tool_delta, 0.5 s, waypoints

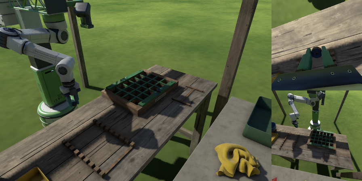R -376 609 849, 0 100 -1, 73 1 68, 31. Base. Camera 748, -1 53 85, 100 2 0

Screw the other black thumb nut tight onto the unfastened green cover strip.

R551697499499500432469 B500500500
